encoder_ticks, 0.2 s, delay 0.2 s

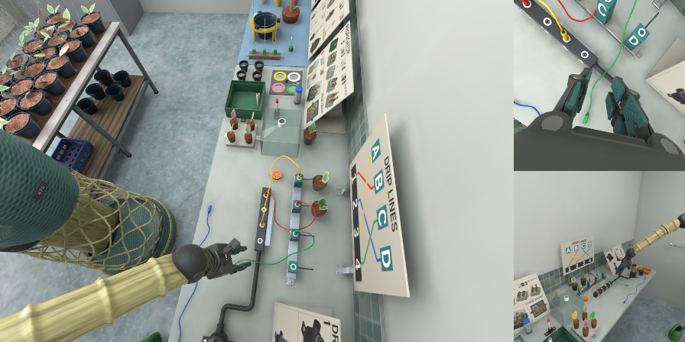R joints 129 22 28 96 119 28 26, 884 -156 141, 38 15 -91, 37 -93 0, 36. Torso joints 608. Base. Camera 990 -211 913, -9 43 -90, 99 8 -6
3516,2299,2362,3137,3403,2365,2342,36,608,0,0,2048

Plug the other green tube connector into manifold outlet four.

3474,2301,2373,3107,3527,2604,2273,55,608,0,0,2048
